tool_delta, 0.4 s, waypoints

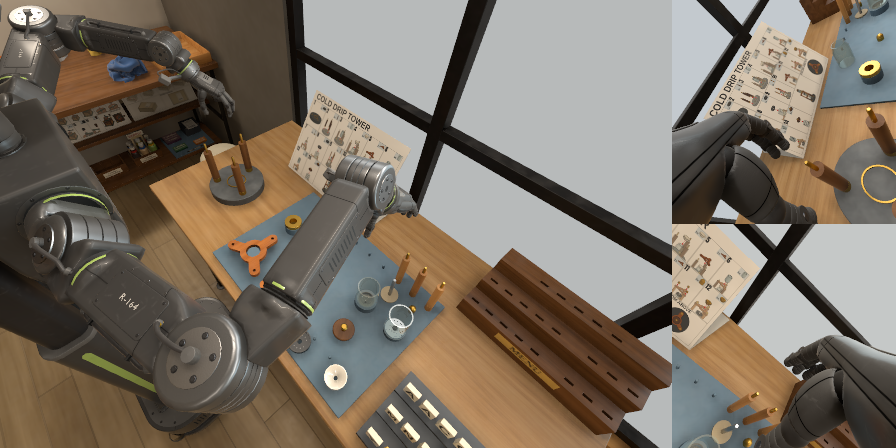R 113 484 395, 0 100 0, 74 0 67, 81, tips 13 -10 103, 18 89 104, 3 90 105, -11 90 102, -24 88 86. L -349 550 869, 0 100 0, -100 0 3, 59, tips 13 -4 104, 20 -76 105, 5 -75 105, -8 -33 55, -18 -32 50. Base. Camera 820, 2 78 62, 100 -3 0

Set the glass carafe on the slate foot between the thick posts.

R500500500 L494480505501500461501i500500500m500500500r500500500l500500499 B500501500
